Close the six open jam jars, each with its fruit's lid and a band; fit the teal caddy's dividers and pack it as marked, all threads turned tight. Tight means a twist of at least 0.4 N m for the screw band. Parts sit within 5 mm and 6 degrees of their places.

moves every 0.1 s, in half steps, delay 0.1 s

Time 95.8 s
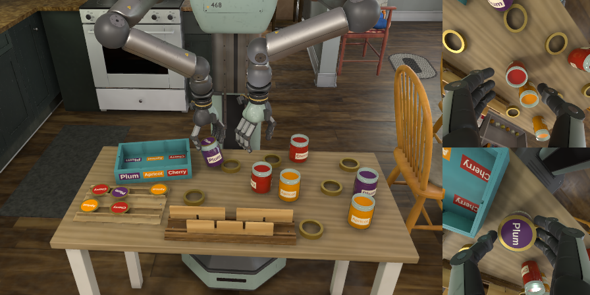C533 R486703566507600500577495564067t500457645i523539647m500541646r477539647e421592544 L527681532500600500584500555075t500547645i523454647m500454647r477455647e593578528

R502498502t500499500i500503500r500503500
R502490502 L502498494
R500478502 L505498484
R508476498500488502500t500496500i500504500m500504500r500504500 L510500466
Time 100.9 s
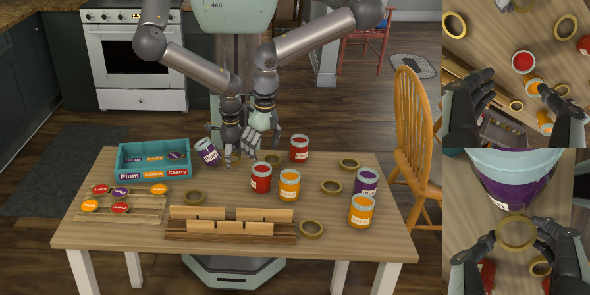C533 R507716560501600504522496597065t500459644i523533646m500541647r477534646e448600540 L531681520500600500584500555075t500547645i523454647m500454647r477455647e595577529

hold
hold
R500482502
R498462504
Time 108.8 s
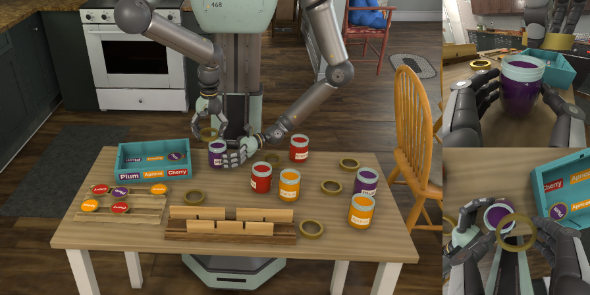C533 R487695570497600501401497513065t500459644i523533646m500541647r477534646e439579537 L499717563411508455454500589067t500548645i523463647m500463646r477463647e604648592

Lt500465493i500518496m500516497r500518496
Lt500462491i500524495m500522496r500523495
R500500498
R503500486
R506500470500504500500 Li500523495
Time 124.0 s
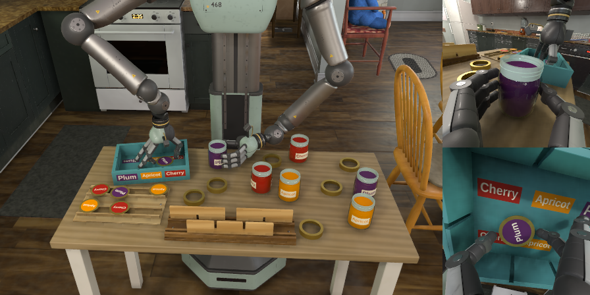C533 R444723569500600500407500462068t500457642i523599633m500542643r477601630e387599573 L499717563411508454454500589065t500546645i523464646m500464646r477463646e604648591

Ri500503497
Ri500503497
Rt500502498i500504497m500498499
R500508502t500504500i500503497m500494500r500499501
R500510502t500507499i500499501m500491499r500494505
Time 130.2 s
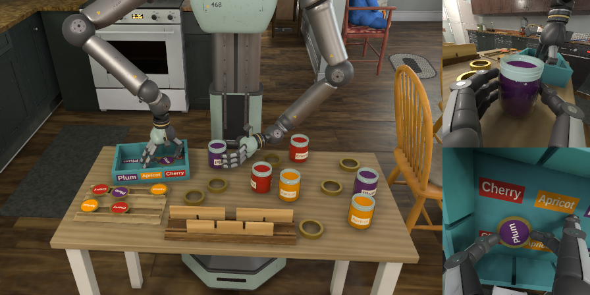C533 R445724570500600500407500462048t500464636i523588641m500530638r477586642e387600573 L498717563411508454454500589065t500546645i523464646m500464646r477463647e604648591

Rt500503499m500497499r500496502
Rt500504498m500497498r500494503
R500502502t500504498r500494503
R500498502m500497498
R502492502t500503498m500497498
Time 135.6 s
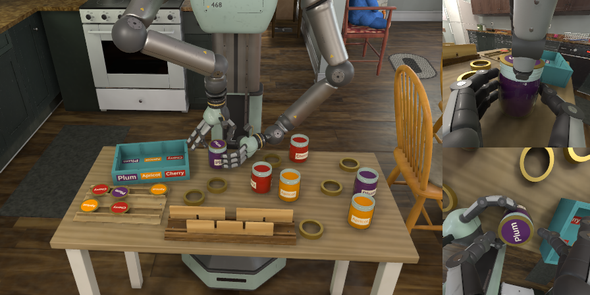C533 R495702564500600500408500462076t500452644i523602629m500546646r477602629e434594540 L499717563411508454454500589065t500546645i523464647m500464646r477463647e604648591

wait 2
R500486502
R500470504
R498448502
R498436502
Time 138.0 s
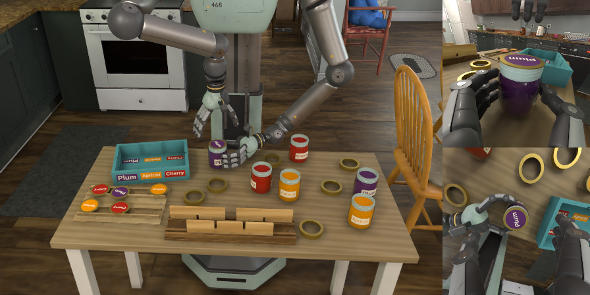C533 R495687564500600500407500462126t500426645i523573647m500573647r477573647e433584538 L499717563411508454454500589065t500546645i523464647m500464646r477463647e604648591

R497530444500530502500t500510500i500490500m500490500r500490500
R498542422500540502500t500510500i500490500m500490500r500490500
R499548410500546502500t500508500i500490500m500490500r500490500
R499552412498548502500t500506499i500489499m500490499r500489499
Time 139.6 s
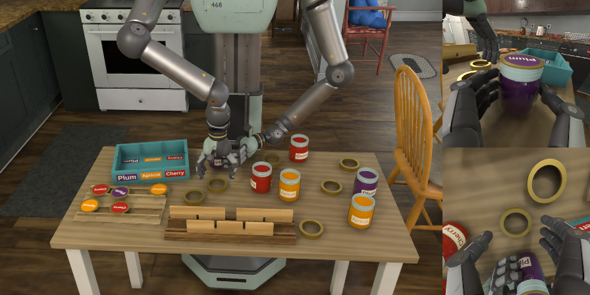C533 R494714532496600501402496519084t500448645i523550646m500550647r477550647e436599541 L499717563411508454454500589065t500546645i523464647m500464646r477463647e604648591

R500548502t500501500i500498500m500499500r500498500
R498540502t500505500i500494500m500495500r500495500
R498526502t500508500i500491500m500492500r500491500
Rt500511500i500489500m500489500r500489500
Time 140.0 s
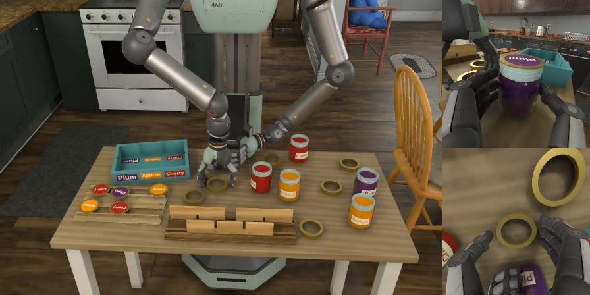C533 R494723532496600501402496519079t500451645i523547646m500548647r477547647e439604543 L499717563411508454454500589065t500546645i523464647m500464646r477463647e604648591

R500502502t500509500i500489500m500488500r500488500
Rt500507500i500488500m500488500r500488500
R500498502t500501500i500498500m500497500r500498500
R498492502t500516498i500494499m500491499r500494499
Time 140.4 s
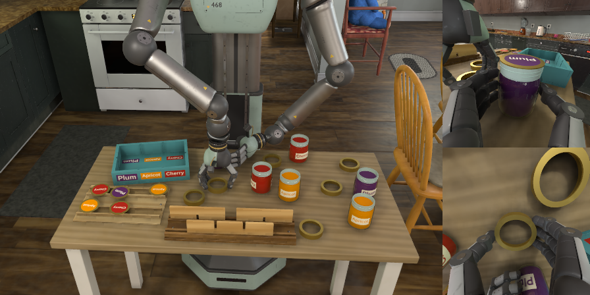C533 R494724532496600500402496519067t500456645i523535647m500540647r477534647e439605543 L499717563411508454454500589065t500546645i523464647m500464646r477463647e604648591

R498484502t500531493i500488497m500484497r500489497
R500474502t500535491i500485497m500480497r500485497
R500466502t500538489i500479496m500474495r500481496
R498470502r500481496
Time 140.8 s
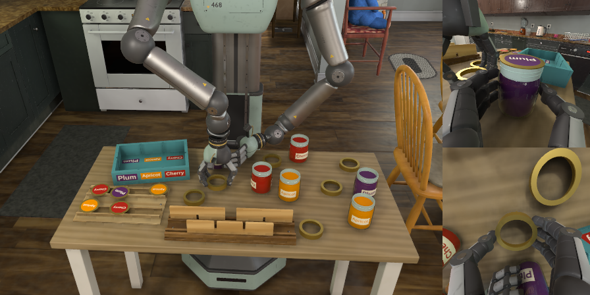C533 R494720532496600500402496519065t500459644i523535646m500541647r477533646e438603543 L499717563411508454454500589065t500546645i523464647m500464646r477463647e604648591

R498480502
R500490502
hold
hold
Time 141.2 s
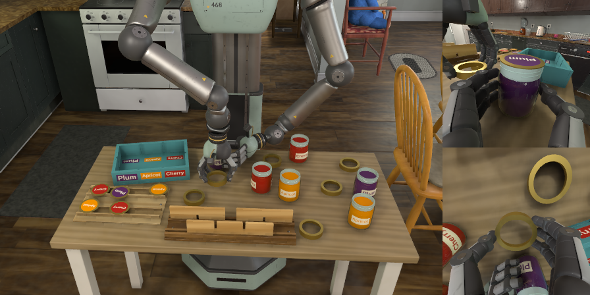C533 R494716532496600500402496519065t500459645i523534647m500541647r477532646e437601542 L499717563411508454454500589065t500546645i523464647m500464646r477463647e604648591

hold
R498482504
R498460506500496500500
R497432516500484500500e485452487
R496414532500470500500e483436485
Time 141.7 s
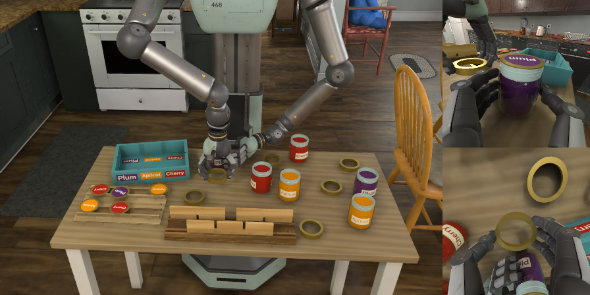C533 R494712532496600500402496518065t500459645i523534647m500541647r477532646e436598541 L499717563411508454454500589065t500546645i523464647m500464646r477463647e604648591

R495422548500454500500e483442489
R495444558502442500500
R495466562502438500500
R494480564500436500500
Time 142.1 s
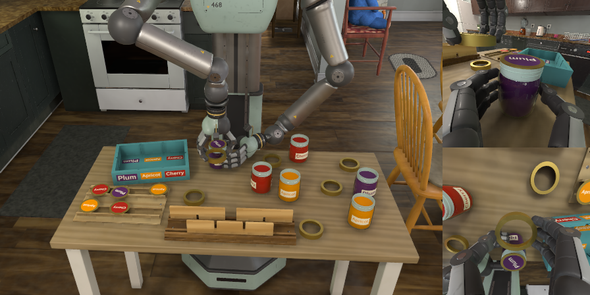C533 R493697541497600499401497486065t500459645i523534647m500541647r477532646e432587539 L499717563411508454454500589065t500546645i523464647m500464646r477463647e604648591

R494492564500438500500
R494498564500438500500
R494502564500436502500
R495504562500438502500
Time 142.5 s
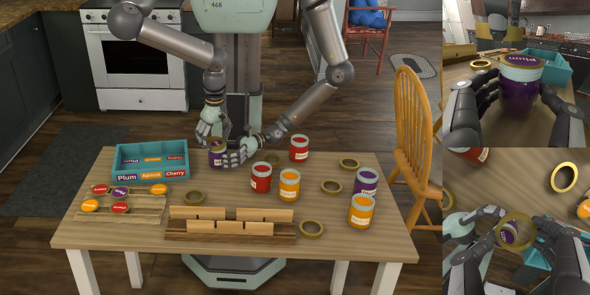C533 R492694555498600498419497441065t500459645i523534647m500541647r477532646e433584538 L499717563411508454454500589065t500546645i523464647m500464646r477463647e604648591

R497504552500448500500
R498504542500460500500
R497502524500478500500
hold
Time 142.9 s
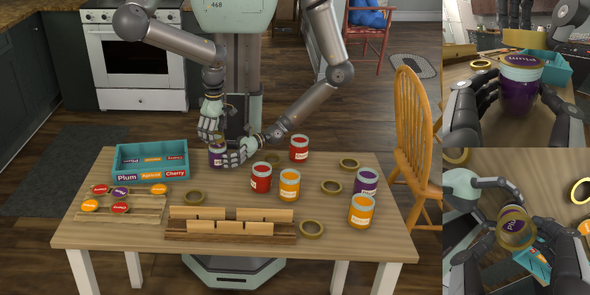C533 R492695566499600497448496414065t500459645i523534647m500541647r477532646e437585538 L499717563411508454454500589065t500546645i523464647m500464646r477463647e604648591

hold
R500498502500500500500
R502500502
R506508498
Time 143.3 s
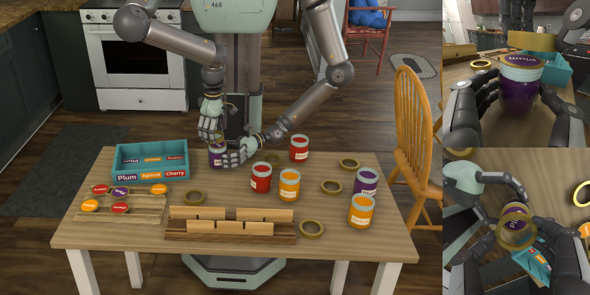C533 R491695567499600497451497413065t500459645i523534647m500541647r477532646e437585538 L499717563411508454454500589065t500546645i523464647m500464646r477463647e604648591

R512518493
R512524493
R510526495
R506524498
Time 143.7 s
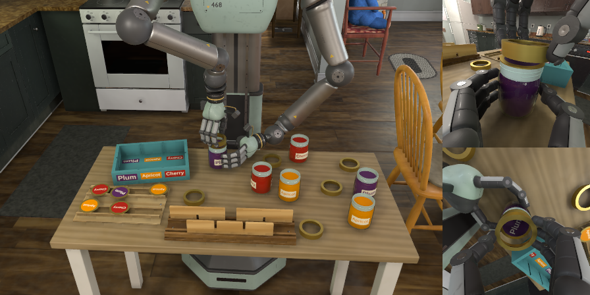C533 R494699565498600497451497413065t500459645i523534647m500541647r477532646e439588538 L499717563411508454454500589065t500546645i523464647m500464646r477463647e604648591

R500518502
R500508502
hold
R500504504
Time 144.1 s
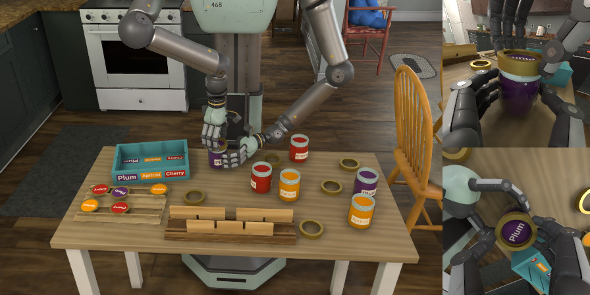C533 R494702564498600497451496413064t500459644i523534647m500541647r477532646e439590538 L499717563411508454454500589065t500546645i523464647m500464646r477463647e604648591

hold
R500504504500504498500
R502504504500524498500
R502506504500550500500
R502506504500578500500
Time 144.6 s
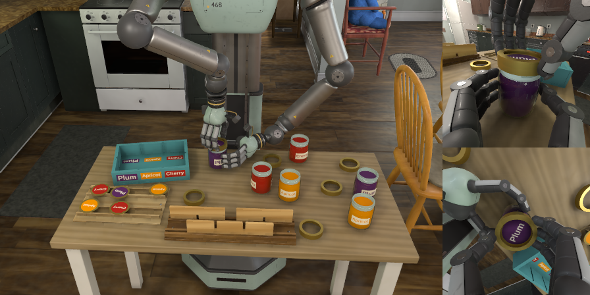C533 R494702565499600497445497417064t500459644i523534647m500541647r477532646e439591539 L499717563411508455454500589065t500546645i523464647m500464646r477463647e604648591

R504506504500596498500
R504506504500606498500
R504506504500608498500
R504506504500608498500
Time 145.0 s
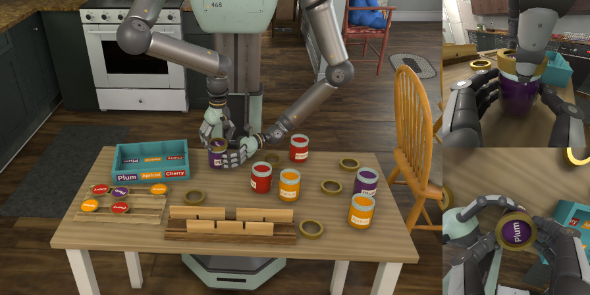C533 R495702565497600498405496468064t500459644i523535647m500541647r477532646e437596540 L499717563411508455454500589065t500546645i523463647m500464646r477463647e604648591

R502506504502608498500e487524511
R502504504502610498500
R500506504500610498500e494504504
R500506502500606498500
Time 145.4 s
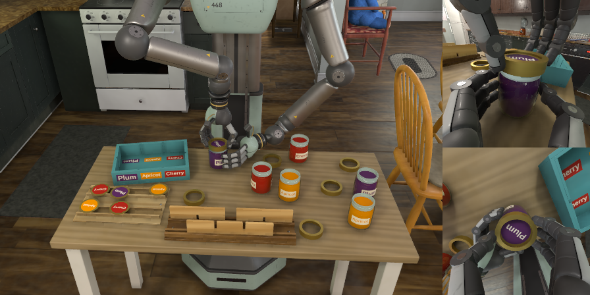C533 R495702565496600501412496546064t500459644i523534647m500541647r477532646e434601543 L499717563411508454454500589065t500546645i523463647m500463646r477463647e605648591

R502504502500606498500
R500504502498608498500e488502503
R500506502498610498500
R500506500500608498500e481514511
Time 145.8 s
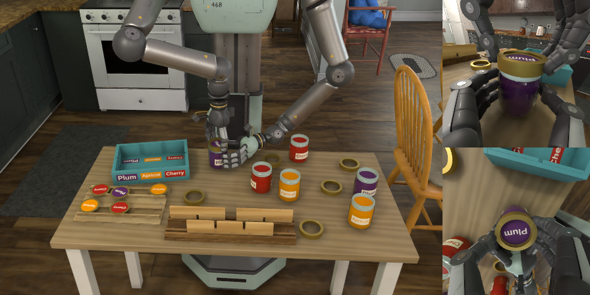C533 R495703564498600503472496596064t500459644i523534647m500541647r477532646e432601543 L499717563411508455454500589065t500546645i523463647m500463646r477463647e604648591

R500504500500606498500
R500504500498606498500e483510509
R500504500498608498500e488502505
R500504500498608498500
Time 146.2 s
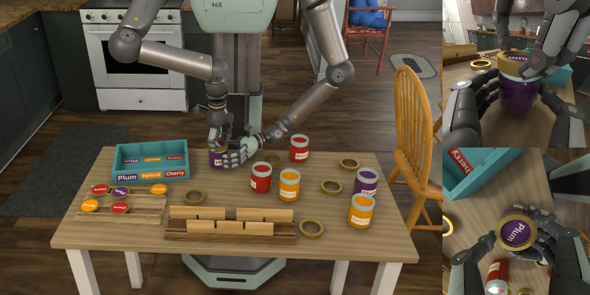C533 R495703564501600504549496587064t500459644i523534647m500541647r477532646e428604545 L499717563411508455454500589065t500546645i523463647m500463646r477463647e604648591

R498504502500608500500
R498504502500608500500e492510508
R498504502498608500500e498498500
R498504502498608498500
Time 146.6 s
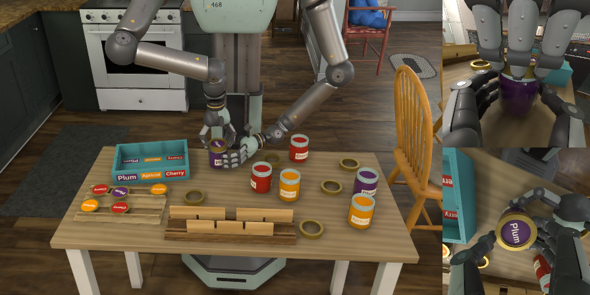C533 R495703564503600502597497526064t500459644i523534647m500541647r477532646e426606547 L499717563411509455454500589065t500546645i523463647m500463646r477463647e604648591

R498504502500608498500i500479494e496508506
R498504502500608500500e506500496
R498504502500604500500t500528494i500484497m500480497r500487498
R500504504500588500500t500510499i500495500m500493500r500496500e504504500
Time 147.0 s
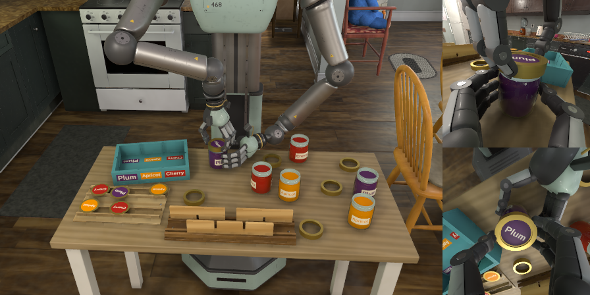C533 R495703564503600499586497448064t500459644i523534646m500541647r477532646e425606548 L499717563411509454454500589065t500546645i523463647m500463646r477463647e604648591

R498504504500566500500t500499500i500500501m500501500r500501500e508492492
R498502502500538500500i500501500
R500500502i500501500m500501500r500501500
Rt500501500i500501500m500501500r500501500
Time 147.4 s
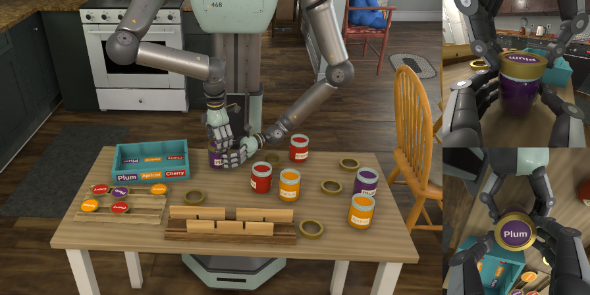C533 R494703564502600498551497414069t500456644i523535647m500542647r477533646e426606547 L499717563411508455454500589065t500546645i523463647m500463646r477463647e604648591

R500500502498498500500t500499500i500503500m500503500r500503500
R500498502498476500500t500495500i500509500m500506500r500510500
R502498502500450500500t500492500i500511500m500507500r500514500e500484492
R502500500500424500500m500505500r500511500
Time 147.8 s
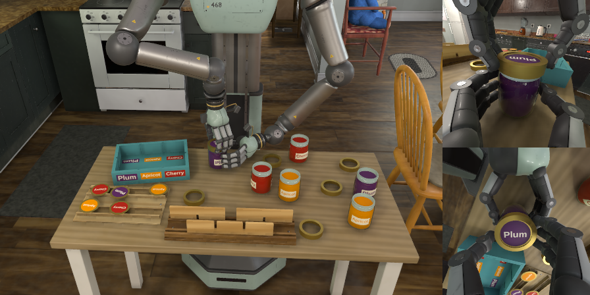C533 R494703564502600497556497418073t500454644i523539647m500545647r477537646e426606547 L499717563411508455454500589065t500546645i523463647m500463646r477463647e604648591

R500500500500406500500t500497500m500501500e505472486
R500498502500396502500t500501500m500499500e505482490
R502498500500394500500
R502500502500396500500
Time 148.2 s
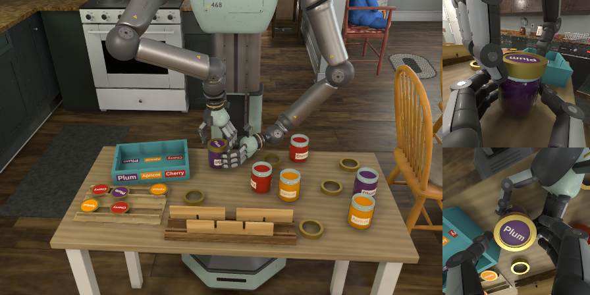C533 R495703564503600500595497470082t500449644i523547647m500549647r477547646e428602545 L499717563411508454454500589065t500546645i523463647m500464646r477463647e604648591

R500498502500396500500
R502498502500394502500e525472483
R502500502498394502500
R502500504500394500500e529468484
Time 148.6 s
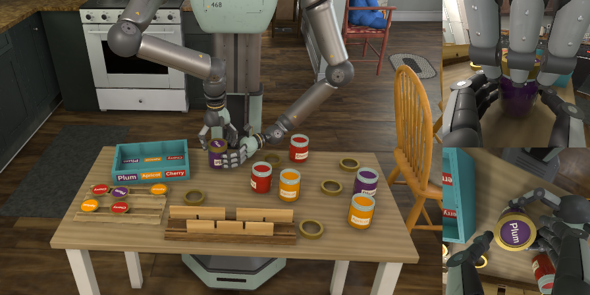C533 R495703564503600503588496547080t500450644i523547647m500548647r477547646e431597542 L499717563411508454454500589065t500546645i523463647m500463646r477463647e604648591

R500498504500394500500
R500498504500394500500
R500500506500396502500
R500500504500396502500e537468486
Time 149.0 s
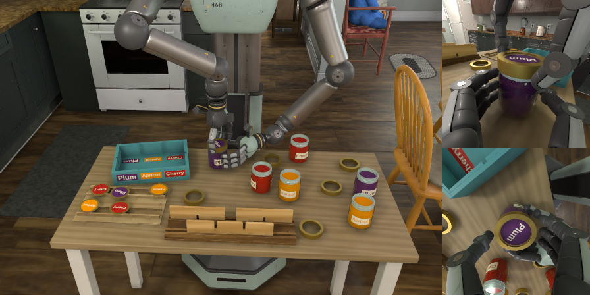C533 R495703564500600504527496596080t500450644i523547647m500548647r477547646e437591539 L499717563411508454454500589065t500546645i523463647m500464646r477463647e604648591

R500498504500396500500
R500498504500394500500e516488495
R498498504500394500500e504508502
R496500506500396500500e504508502
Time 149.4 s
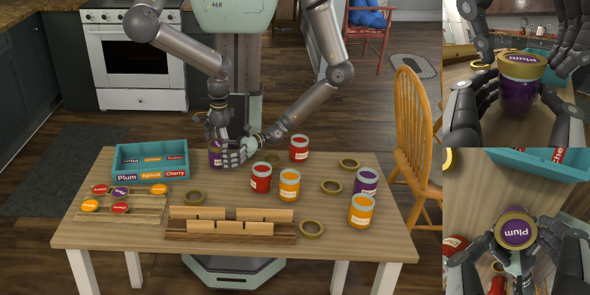C533 R496703565498600503451496587080t500450644i523547647m500548647r477547646e444586537 L499717563411508454454500589065t500546645i523463647m500464646r477463647e604648591

R496500504500396500500e504506502
R498498502498394500500
R498498502498394500500e502500500
R498498502500394502500e496508502
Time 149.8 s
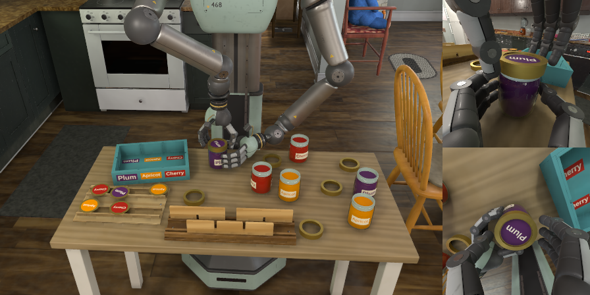C533 R495703565497600500403497526080t500450644i523547647m500548647r477547646e445586537 L499717563411509454454500589065t500546645i523463647m500463646r477463647e604648591

R496500504500396502500e490512503
R496500502500396500500e492502502
R496500502500398500500t500502501i500499500m500499500r500498501e486502501
R498498500500414500500t500506501i500495500m500495500r500494501
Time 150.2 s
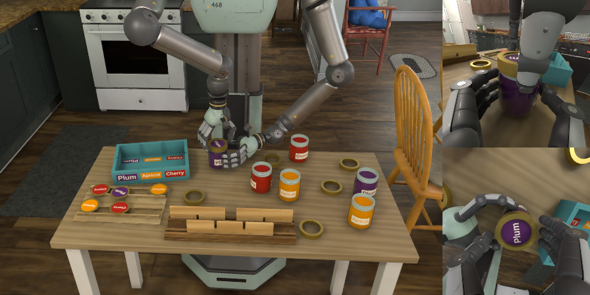C533 R495703565497600498414497449080t500450644i523547647m500548647r477547646e444588537 L499717563411508454454500589065t500546645i523463647m500463646r477463647e604648591

R498498502500436500500t500509500i500492500m500492500r500491500
R500498502500464500500t500511500i500489500m500489500r500489500
Rt500509500i500488500m500489500r500489500
Rt500499500i500488500m500501500r500489500
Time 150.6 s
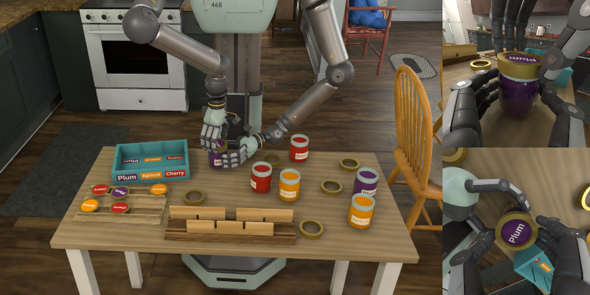C533 R494703565499600497448497415068t500457645i523540647m500543647r477539647e443586537 L499717563411508454454500589065t500546645i523463647m500463646r477463647e604648591

R500500502t500512498i500496499m500493499r500496499
Rt500528494i500490498m500486498r500492498
Rt500539488i500484496m500479497r500487496
Rm500479497r500485497
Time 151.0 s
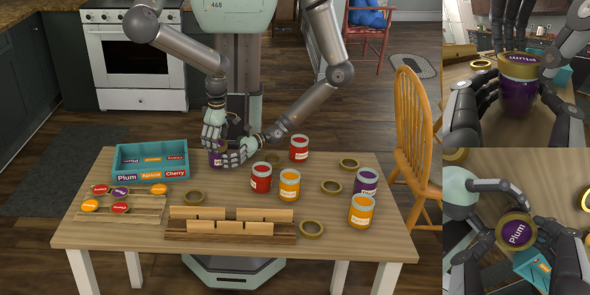C533 R494703565499600497449497414065t500459645i523537647m500542647r477534647e443586537 L499717563411508454454500589065t500546645i523463647m500463646r477463647e604648591

Rt500538488i500479496m500475496r500482496
hold
hold
hold
R498498500
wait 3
R500498502500522500500
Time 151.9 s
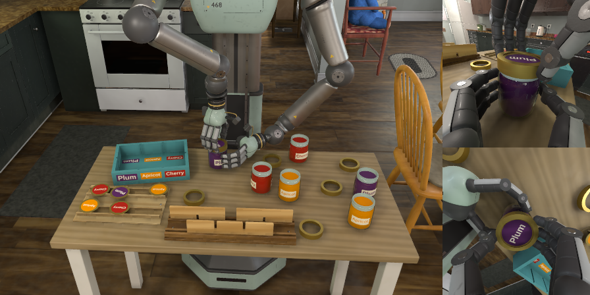C533 R494703565499600497448497414064t500461644i523537647m500542647r477533646e443586537 L499717563411508454454500589065t500546645i523463647m500463646r477463647e604648591

R500498502500546500500
R500498502498568500500
R502500502498586500500
R502500502500594500500
